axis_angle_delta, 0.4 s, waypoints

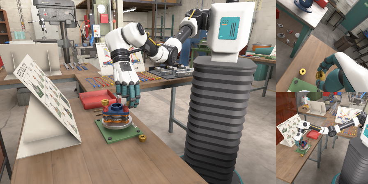R 645 -286 141, 0 0 -100, 73 69 0, 20, tips 13 28 124, 23 62 125, 6 63 125, -10 43 56, -22 42 51. Base. Camera 1155 -40 373, -87 -37 -33, -40 92 1

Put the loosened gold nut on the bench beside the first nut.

position: 3.9 4.0 -7.9; rotation: 0.00 0.00 -1.00 28.5; gripper: 0.5; thumb: 0.3 1.9 -0.6; index: -0.2 -1.0 -0.3; middle: 0.0 -1.0 -0.4; ring: 0.0 0.0 0.0; little: 0.1 0.0 0.0
base: 0.0 0.0 0.0
